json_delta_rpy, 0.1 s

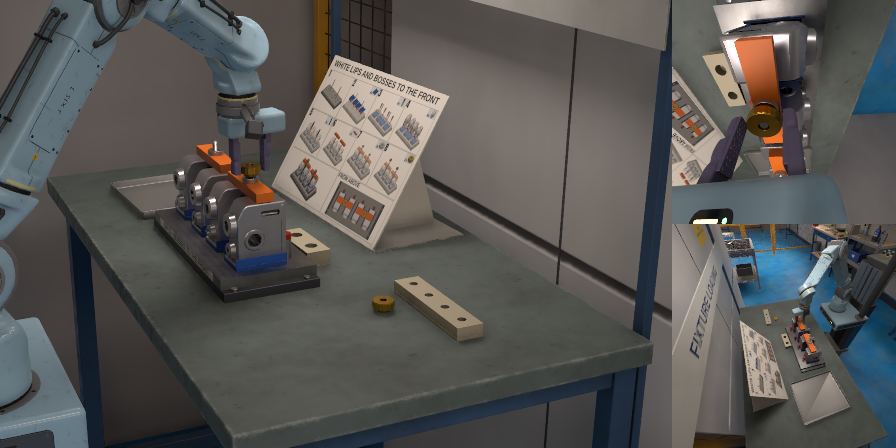R 525 244 186, 0 0 -100, -99 -14 0, 42. Base. Camera -62 -1403 707, 40 86 -33, 91 -42 0

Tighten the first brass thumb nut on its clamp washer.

{"arm": {"position": {"x": 2.0, "y": -2.7, "z": -0.2}, "rotation": {"roll": 0.0, "pitch": -0.1, "yaw": 11.2}}}
